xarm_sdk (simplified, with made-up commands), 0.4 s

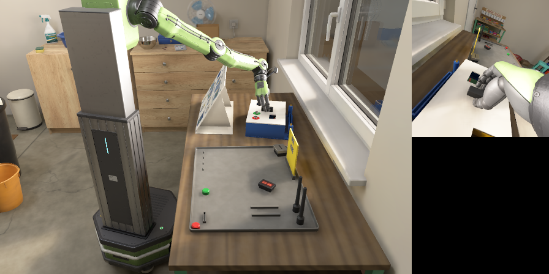R 292 -672 104, -4 -25 -97, -100 -8 6, 29, tips 15 25 125, 24 69 126, 6 69 126, -10 40 66. Base. Camera -1288 -872 825, 82 28 -49, 31 -95 -2
arm.set_servo_cartesian([291.6, -671.5, 104.3, 176.4, -14.4, -84.8])
arm.set_gripper_position(256)
arm.move_thumb(14.8, 24.8, 124.7)
arm.move_index(23.8, 68.7, 125.8)
arm.move_middle(6.2, 68.7, 125.7)
arm.move_ring(-10.2, 40.3, 65.7)
base.move(0.0, 0.0, 0.0)

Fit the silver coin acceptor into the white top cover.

arm.set_servo_cartesian([269.4, -705.9, 141.5, 172.8, -16.9, -82.0])
arm.set_gripper_position(539)
arm.move_thumb(14.8, 8.4, 124.7)
arm.move_index(23.8, 85.3, 125.8)
arm.move_middle(6.2, 85.3, 125.7)
arm.move_ring(-10.3, 41.0, 65.0)
